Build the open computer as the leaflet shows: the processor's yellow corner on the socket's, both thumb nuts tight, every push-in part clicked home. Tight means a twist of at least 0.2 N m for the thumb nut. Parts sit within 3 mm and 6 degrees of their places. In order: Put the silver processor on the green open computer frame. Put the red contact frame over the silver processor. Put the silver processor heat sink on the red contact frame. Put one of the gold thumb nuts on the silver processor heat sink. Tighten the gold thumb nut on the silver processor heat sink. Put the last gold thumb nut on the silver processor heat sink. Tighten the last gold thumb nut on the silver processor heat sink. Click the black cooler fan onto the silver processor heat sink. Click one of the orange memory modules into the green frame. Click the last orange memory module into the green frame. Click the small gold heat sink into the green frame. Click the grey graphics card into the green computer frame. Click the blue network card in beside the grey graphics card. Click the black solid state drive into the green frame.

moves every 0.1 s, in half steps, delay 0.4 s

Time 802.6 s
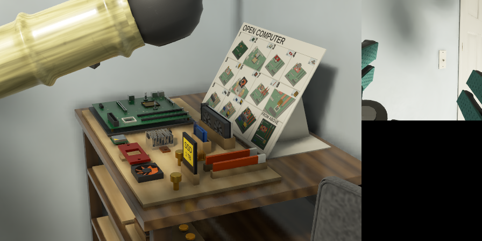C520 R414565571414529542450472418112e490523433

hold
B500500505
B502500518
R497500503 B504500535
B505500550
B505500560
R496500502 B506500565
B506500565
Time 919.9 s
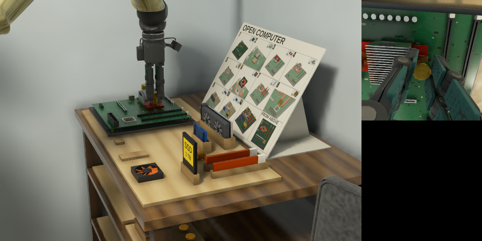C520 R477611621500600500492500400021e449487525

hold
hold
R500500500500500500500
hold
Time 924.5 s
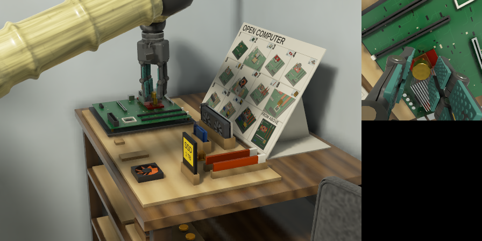C520 R477610621501600500408501539032e491525505

R499500499500522500500
R499500499500564500500e493486502
R499500499500594500500
R499500499500602500500e486474506
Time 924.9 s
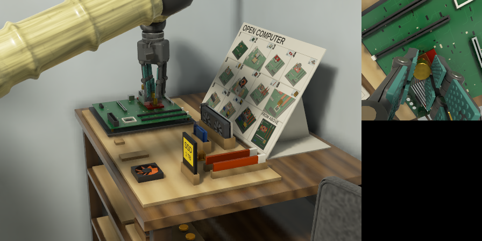C520 R477610621501600500408501539022e491524505

R499500499500604500500
R499500499500606500500e482470508
R499500499501608499500
R499500499501608499500e478468509
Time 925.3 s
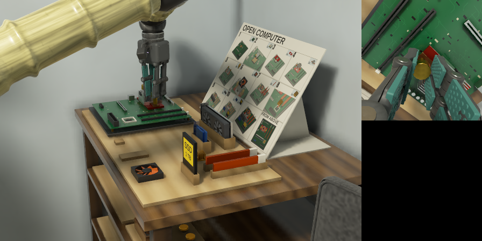C520 R477610621500600500432501573021e489521506

R499500499500608500500
R499500499500608500500e475468512
R499500499500608500500
R499500499500608500500e469464515
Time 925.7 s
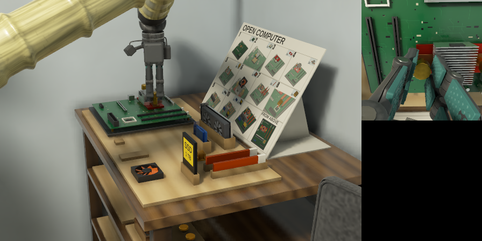C520 R477610621501600500515500599021e484513508

R499500499500608500500
R500500500500608500500e462464519
R500500500499612499500
R500500500499614499500e454464522
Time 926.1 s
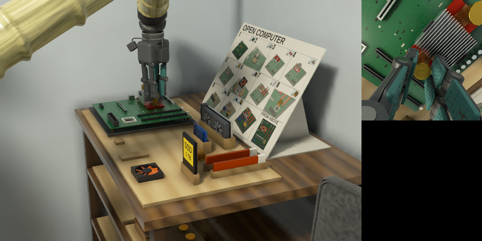C520 R477610621500600500576500565021e480508510

R500500500500612500500
R500500500500612500500
R500500500499614499500e446466528
R500500500499614499500
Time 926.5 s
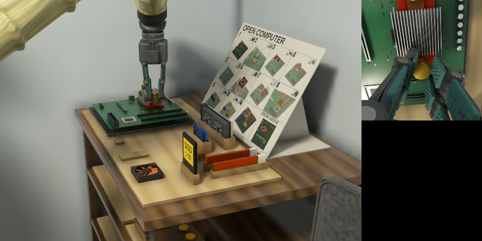C520 R477611621500600500599500488021e472500514

R501500499499612499500
R501500499500612497500e434472532
R501500499500614497500
R501500499499614499500
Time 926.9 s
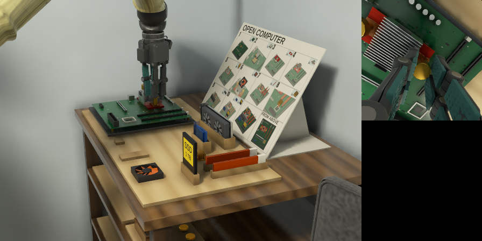C520 R477611621500600500546500411021e458491520

R501500499499612499500e432484534
R501500499500578497500
R501500499500532497500
hold
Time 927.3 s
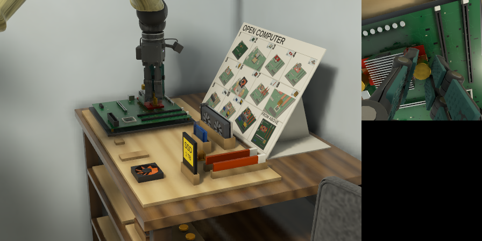C520 R477611621500600500463500407021e444486527

R501500499499502499500
hold
R501500499499498499510
R501500499499494499500
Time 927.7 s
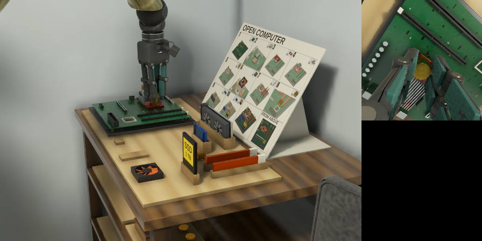C520 R477611621500600500426500433021e439485530

R501500499499488499500
R500500500499456499500
R499500501499416499500
R499500501500394500500e566516466
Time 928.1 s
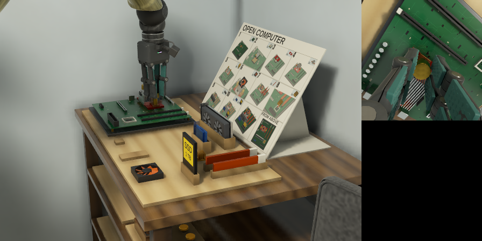C520 R477611621500600500426500433026e439485530

R499500499499388501500
R499500499499388501500
R499500501500388500500e563526469
R499500501500388500500
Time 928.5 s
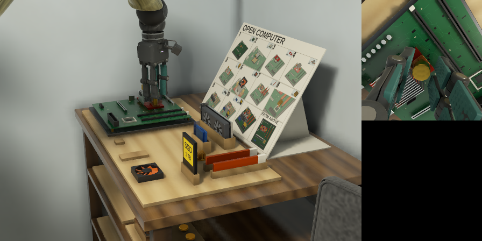C520 R477611621501600499452500412032e443486528

R500500500500388500500e557532472
R499500499499388499500
R497500500499388499500e550536476
R497500500499388501500
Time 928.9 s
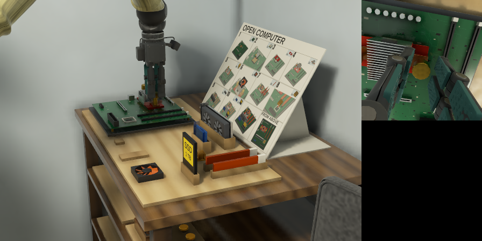C520 R477611621501600500544500410032e460492519

R500502500499388501500
R500500500500388500500e542540482
R497500500500388500500
R500500500500390500500e535538483
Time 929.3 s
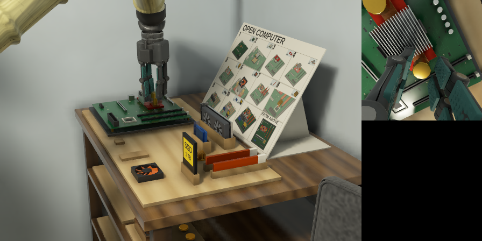C520 R477610621501600500593499464032e469497515

R501500501500392500500
R500500500499394499500e528536488
R499500499499394499500
R497500500500392500500e524532489
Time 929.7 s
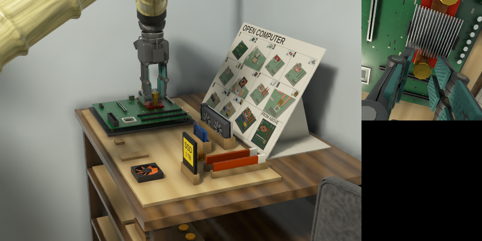C520 R477610621501600500583500555032e480508510

R499500501500394500500
R500500500500394500500e521534492
R500500500499394501500
R500500500500394500500e518532492
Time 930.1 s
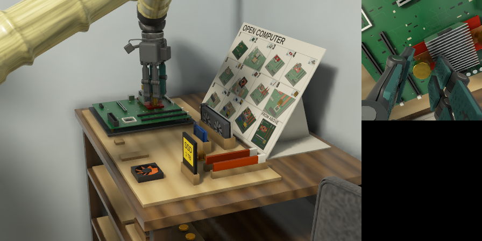C520 R477610621501600500517500599032e485515507

R499500501499396499500
R497500500499406499500e513526495
R497498500500444500500
hold
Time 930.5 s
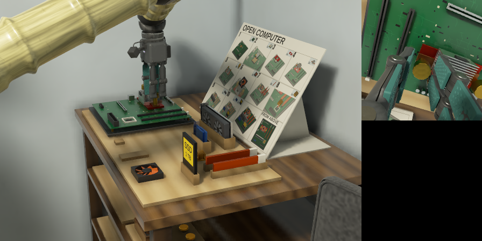C520 R478610621500600500441501581032e489522505

R500500500
hold
hold
R500500500500500500469
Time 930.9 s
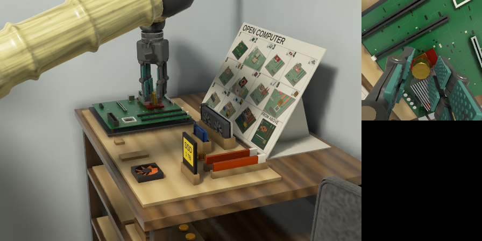C520 R477610621501600500408501539032e491525505

hold
hold
hold
hold
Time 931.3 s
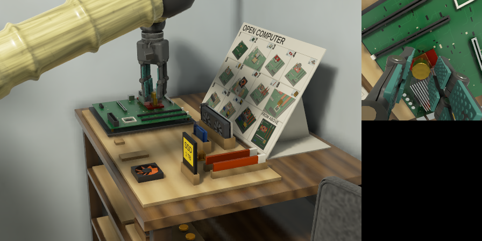C520 R477610621501600500408501538032e491525505

R499500499500528500500
R500500500500572500500
R500500500500598500500e487476505
R500500500500606500500
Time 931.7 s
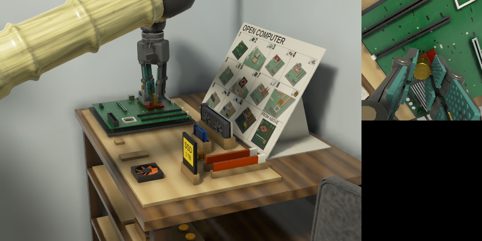C520 R477610621501600500408501538022e491525505

R500500500500606500500e485472505
R499500499501606499500
R500500500501606499500e482470508
R499500499500606500500e473462511
